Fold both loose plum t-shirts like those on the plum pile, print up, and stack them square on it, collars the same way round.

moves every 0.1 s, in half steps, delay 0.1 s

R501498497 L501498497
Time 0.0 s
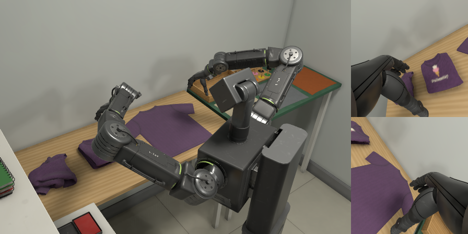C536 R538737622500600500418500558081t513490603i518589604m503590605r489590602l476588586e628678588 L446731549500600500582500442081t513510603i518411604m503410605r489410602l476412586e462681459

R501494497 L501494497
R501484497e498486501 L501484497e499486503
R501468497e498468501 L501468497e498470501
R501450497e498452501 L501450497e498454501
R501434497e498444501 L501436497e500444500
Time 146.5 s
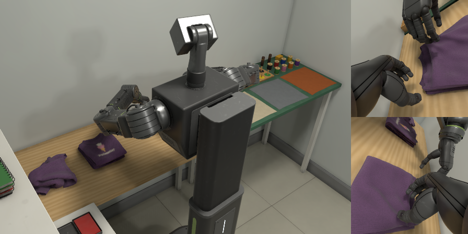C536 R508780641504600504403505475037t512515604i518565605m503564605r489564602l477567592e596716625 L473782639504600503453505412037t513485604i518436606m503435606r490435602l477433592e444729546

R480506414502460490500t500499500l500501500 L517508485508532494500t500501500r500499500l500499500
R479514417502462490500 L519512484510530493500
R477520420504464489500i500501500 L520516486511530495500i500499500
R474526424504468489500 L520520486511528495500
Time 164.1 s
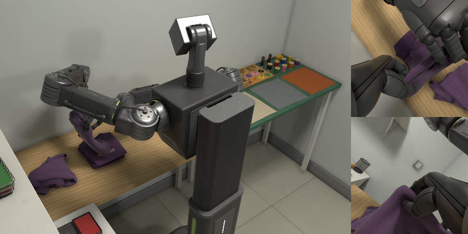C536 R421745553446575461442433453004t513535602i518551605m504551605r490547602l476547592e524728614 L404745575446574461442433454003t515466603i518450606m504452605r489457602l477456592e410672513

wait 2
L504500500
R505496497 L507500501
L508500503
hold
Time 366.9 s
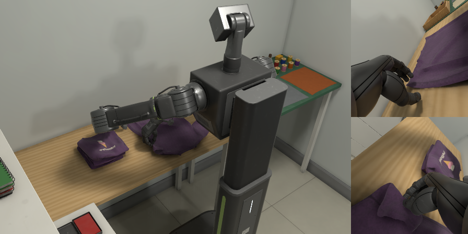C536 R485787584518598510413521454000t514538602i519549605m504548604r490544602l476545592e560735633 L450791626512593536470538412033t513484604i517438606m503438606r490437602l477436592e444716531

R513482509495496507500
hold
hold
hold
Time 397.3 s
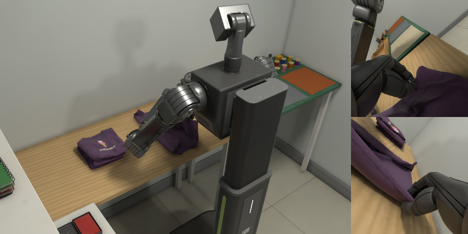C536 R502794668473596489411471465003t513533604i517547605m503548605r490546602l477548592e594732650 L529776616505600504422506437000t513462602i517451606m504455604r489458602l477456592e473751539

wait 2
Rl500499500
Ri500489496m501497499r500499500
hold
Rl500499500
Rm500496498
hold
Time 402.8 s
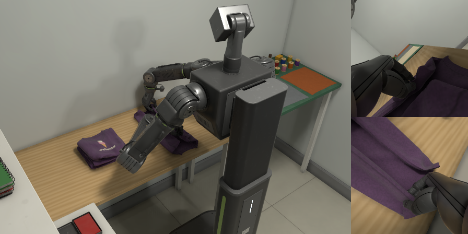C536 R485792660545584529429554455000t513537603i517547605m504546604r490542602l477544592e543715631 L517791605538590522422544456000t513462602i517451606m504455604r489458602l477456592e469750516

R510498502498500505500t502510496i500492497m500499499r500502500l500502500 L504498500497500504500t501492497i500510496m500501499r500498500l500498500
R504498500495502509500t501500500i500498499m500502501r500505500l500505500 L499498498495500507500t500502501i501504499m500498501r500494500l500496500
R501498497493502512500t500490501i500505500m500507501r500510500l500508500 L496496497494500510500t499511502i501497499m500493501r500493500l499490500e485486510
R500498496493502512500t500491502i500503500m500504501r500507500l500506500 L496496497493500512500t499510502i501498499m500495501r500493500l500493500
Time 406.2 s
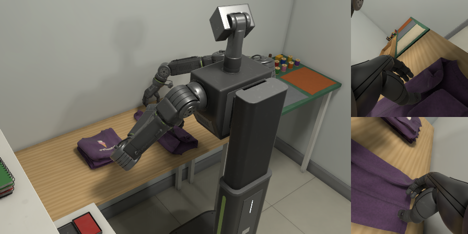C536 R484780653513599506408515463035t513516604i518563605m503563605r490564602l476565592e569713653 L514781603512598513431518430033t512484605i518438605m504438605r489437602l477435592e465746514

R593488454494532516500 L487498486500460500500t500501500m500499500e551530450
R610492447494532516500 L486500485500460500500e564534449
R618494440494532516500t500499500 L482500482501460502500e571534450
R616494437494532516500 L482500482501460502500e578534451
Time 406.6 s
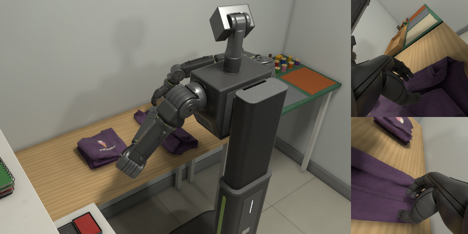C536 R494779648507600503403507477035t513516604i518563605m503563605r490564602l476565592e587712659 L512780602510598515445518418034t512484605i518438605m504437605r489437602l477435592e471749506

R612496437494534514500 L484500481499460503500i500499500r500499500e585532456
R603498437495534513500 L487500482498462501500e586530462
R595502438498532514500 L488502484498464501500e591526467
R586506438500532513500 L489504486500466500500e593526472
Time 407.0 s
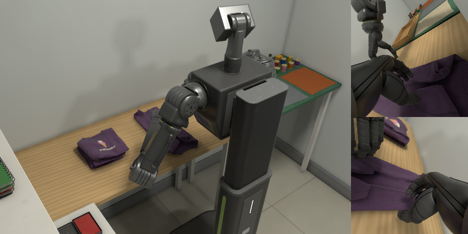C536 R512778639498600500400498494035t512515604i518563605m503563605r490564602l476565592e607715659 L510780599507598517464518408035t512484605i518437605m504437605r489437602l477435592e483754499

R581510438502532513500 L491508486501468502500l500499500e597522475
R577514438502532513500 L491510486501468502500e599520479
R572518438502532513500 L492508488501468502500e614518487
R567520441502530513500 L493508490501470502500e687520509
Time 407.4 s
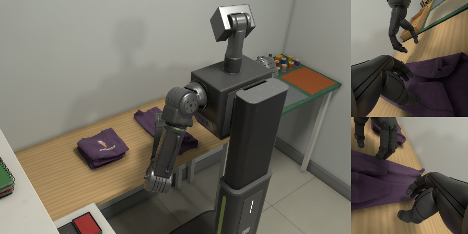C536 R526779628490599502401490514036t512515604i518563605m503563605r490564602l476565592e622722653 L507781597503598518483518403035t512485605i518437605m504437605r489436602l477434592e498758494

R561520443503528510500 L494506492501472502500e774508556
R546516453502522508500 L497510488498478501500e780488582
R530510470 Le701478574
L500508491
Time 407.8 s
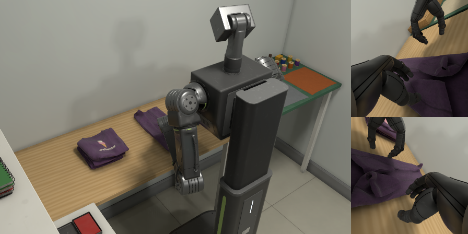C536 R536782619485599505406484529036t512515604i518563605m503563605r490564602l476565592e630729646 L506782596501598519498519402035t512485605i518437605m504437605r489436602l477434592e531760498

hold
R498500496500502500500
hold
hold
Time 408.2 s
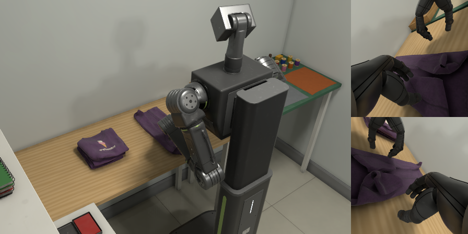C536 R537783617484599505407483531036t512515604i518563605m503563605r490564602l476565592e632730644 L506783595500598518501518402035t512485605i518437605m504437605r489436602l477434592e544758504

hold
B496502500
B485508500
B472515500
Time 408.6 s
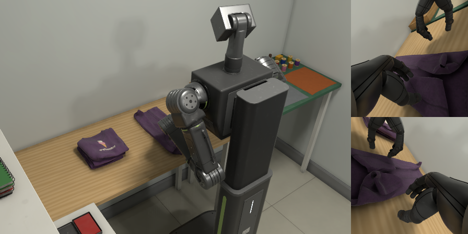C536 R538783617484599505407483532036t512515604i518563605m503563605r490564602l476565592e632730643 L506783595500598517501517402035t512485605i518437605m504437605r489436602l477434592e544757503

B464520500
B464520500
B473515500
hold
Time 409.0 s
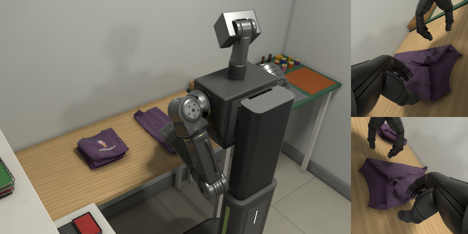C536 R540783600483598505407483532036t512515604i518563605m503563605r490564602l476565592e634730628 L508783578500598518501518402035t512485605i518437605m504437605r489436602l477434592e546757488

hold
hold
hold
hold
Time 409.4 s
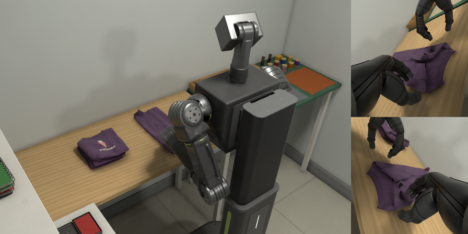C536 R540783599484599505407483532036t512515604i518563605m503563605r490564602l476565592e634730625 L508783577500599517501517401035t512485605i518437605m504437605r489436602l477434592e547758485

hold
hold
hold
hold
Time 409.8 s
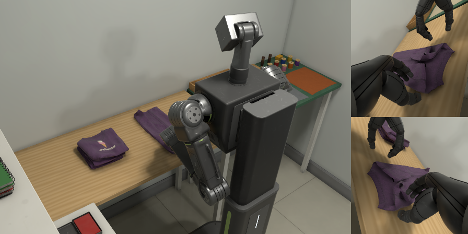C536 R540783598484598505407483532036t512515604i518563605m503563605r490564602l476565592e634730625 L509783576500598518501518402035t512485605i518437605m504437605r489436602l477434592e547757485

hold
hold
hold
L502494504504502500500
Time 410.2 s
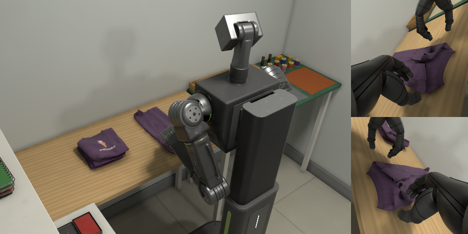C536 R540783598484599505407483532036t512515604i518563605m503563605r490564602l476565592e634730625 L509783576500598517501518402035t512485605i518437605m504437605r489436602l477434592e547758485

L508486516512508501500
L517470534526516503500
L530450552540522505500e465510488
L543428566557528503500e451512482
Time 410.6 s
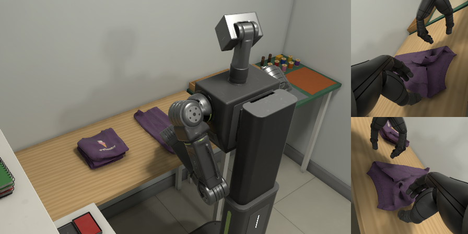C536 R540783598484599505407483532036t512515604i518563605m503563605r490564602l476565592e634730625 L509782578500598521499521402035t512485605i518437605m504437605r489436602l477434592e546758485

L554408569570532502500e436514478
L564392567581534496500e424514477
L570378557586532489500e410512475
L567374541585526478500e398508474
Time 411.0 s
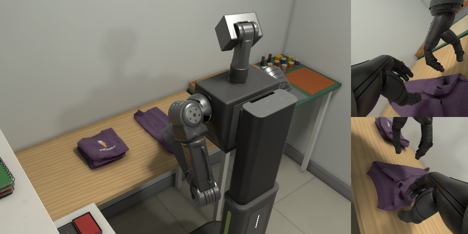C536 R540783598484599505407483532036t512515604i518563605m503563605r490564602l476565592e634730625 L517768591505585553482553417035t512485605i518437605m504437605r489436602l477434592e537760483

L553378523578516469500e387504473
L533396508567504459500e378498473
L506426499550492451500e371492476
L480462496526482449500e364484482
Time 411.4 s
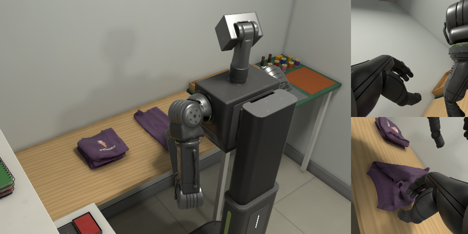C536 R540783598484599505407483532036t512515604i518563605m503563605r490564602l476565592e634730625 L527750597519557580481582446035t512485605i518437605m504437605r489436602l477434592e522761479

L459502498501472453500e361478490
L445538500479468461500e366472499
L440570500456468475500e376468507
L444594494440472487500e386462513
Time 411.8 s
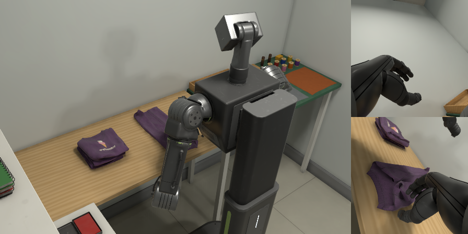C536 R540783598484599505407483532036t512515604i518563605m503563605r490564602l476565592e634730625 L523744597523540589511590457035t512485605i518437605m504437605r489436602l477434592e500758477

L454608483428478502500e388458517
L462614467421488512500e396454520
L470614452417498521500e405454520
L476606438418506524500
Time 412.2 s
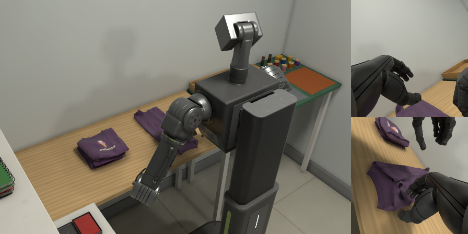C536 R540783598484599505407483532036t512515604i518563605m503563605r490564602l476565592e634730625 L515760596513566574522570433035t512485605i518437605m504437605r489436602l477434592e484752479

L481594429421512525500
L484580426429516523500
L487564428441518520500
L490546438452516517500
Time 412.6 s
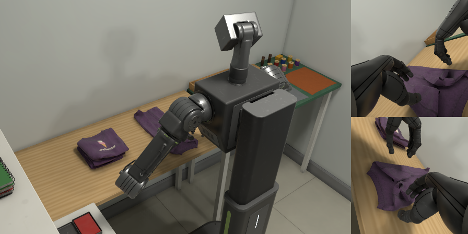C536 R540783598484599505407483532036t512515604i518563605m503563605r490564602l476565592e634730625 L511776585505592540512539409035t512485605i518437605m504437605r489436602l477434592e472745482

L494530456467512510500
L497516475480506505500
L498506487
hold
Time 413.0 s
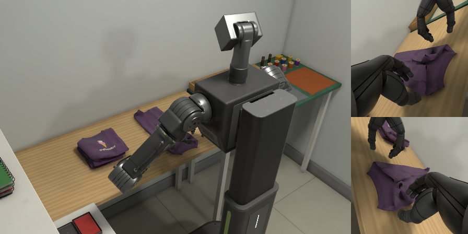C536 R540783598484599505407483532036t512515604i518563605m503563605r490564602l476565592e634730625 L509783576500598519503519402035t512485605i518437605m504437605r489436602l477434592e467741483

hold
hold
R499510498499500498500 L502510499498502501500
R498522496500500496500 L504522500494502501500
R497532495498500492500 L505532502491500500500
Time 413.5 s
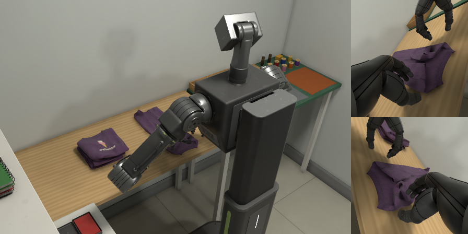C536 R540783598484599505407483532036t512515604i518563605m503563605r490564602l476565592e634730625 L509783576500598517502517402035t512485605i518437605m504437605r489436602l477434592e466741483

R497536495498500492500 L505534502491500500500
R497538495498500492500 L503536501491500500500
R497534495498500492500 L503534501
R500526496 L503524501496500500500
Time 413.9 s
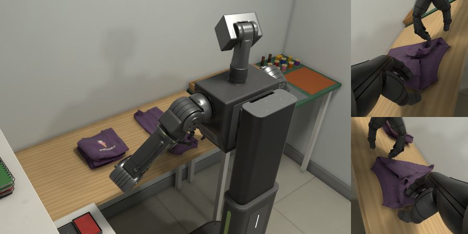C536 R539789598488599504406487532036t512515604i518563605m503563605r490564602l476565592e632733624 L509789576500599513502513401035t512485605i518437605m504437605r489436602l477434592e468743485

hold
hold
hold
hold
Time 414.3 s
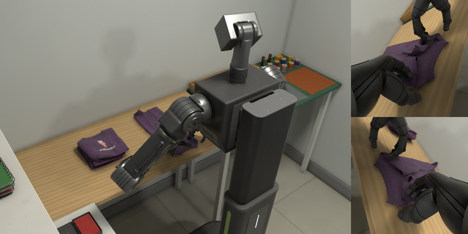C536 R539792597490599504406490532036t512515604i518563605m503563605r490564602l476565592e631734624 L510792576500599511502511401035t512485605i518437605m504437605r489436602l477434592e469744485

hold
hold
hold
L499500498
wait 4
R500504500 L502504499
R500508500 L504508498
R500510500 L504510498
R502510499 L503510496
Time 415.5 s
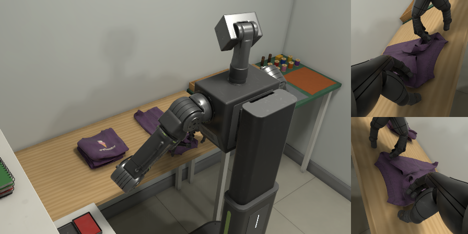C536 R539793598490599504406490532036t512515604i518563605m503563605r490564602l476565592e631734624 L509793576500599511502511401035t512485605i518437605m504437605r489436602l477434592e469744485

R502508499 L501508497
R501508497 L501508497
hold
R499504498 L502504499
